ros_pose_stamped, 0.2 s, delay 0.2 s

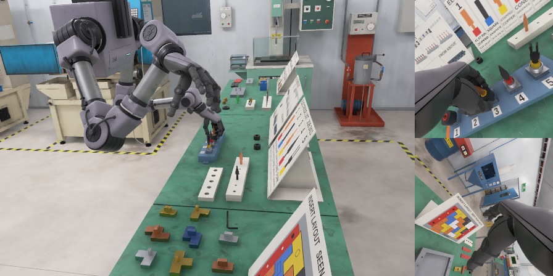R 482 -506 443, 3 -58 -82, 95 -23 19, 96, tips 15 -12 123, 26 105 124, 5 106 125, -16 106 122, -40 102 103. L 370 270 63, 0 -1 -100, -100 -4 0, 29, tips 15 -26 125, 23 -70 125, 5 -69 125, -11 -40 65, -27 -38 58. Base. Camera 670 -1210 666, -20 90 -38, 98 19 -6
right_pose: {position: {x: 0.4825, y: -0.5063, z: 0.4433}, orientation: {x: 0.765, y: 0.569, z: -0.169, w: 0.250}}
right_gripper: {position: 0.0960}
right_thumb: {thumb_x: 0.0150, thumb_y: -0.0120, thumb_z: 0.1231}
right_index: {index_x: 0.0259, index_y: 0.1054, index_z: 0.1244}
right_middle: {middle_x: 0.0050, middle_y: 0.1062, middle_z: 0.1253}
right_ring: {ring_x: -0.0161, ring_y: 0.1062, ring_z: 0.1217}
right_little: {little_x: -0.0397, little_y: 0.1020, little_z: 0.1032}
left_pose: {position: {x: 0.3702, y: 0.2705, z: 0.0630}, orientation: {x: 0.720, y: -0.694, z: 0.003, w: 0.005}}
left_gripper: {position: 0.0289}
left_thumb: {thumb_x: 0.0149, thumb_y: -0.0258, thumb_z: 0.1247}
left_index: {index_x: 0.0226, index_y: -0.0702, index_z: 0.1254}
left_middle: {middle_x: 0.0050, middle_y: -0.0694, middle_z: 0.1255}
left_ring: {ring_x: -0.0113, ring_y: -0.0403, ring_z: 0.0652}
left_little: {little_x: -0.0271, little_y: -0.0378, little_z: 0.0582}
base: {forward: 0.0000, left: 0.0000, turn_left: 0.000}

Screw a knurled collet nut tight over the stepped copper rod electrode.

right_pose: {position: {x: 0.4827, y: -0.5058, z: 0.4431}, orientation: {x: 0.765, y: 0.569, z: -0.170, w: 0.250}}
left_pose: {position: {x: 0.3707, y: 0.2701, z: 0.0632}, orientation: {x: 0.754, y: -0.657, z: -0.001, w: 0.000}}
left_gripper: {position: 0.0125}
left_thumb: {thumb_x: 0.0159, thumb_y: -0.0365, thumb_z: 0.1220}
left_index: {index_x: 0.0227, index_y: -0.0654, index_z: 0.1244}
left_middle: {middle_x: 0.0050, middle_y: -0.0638, middle_z: 0.1240}
left_ring: {ring_x: -0.0113, ring_y: -0.0404, ring_z: 0.0639}
left_little: {little_x: -0.0271, little_y: -0.0379, little_z: 0.0573}
base: {forward: 0.0000, left: 0.0001, turn_left: 0.000}
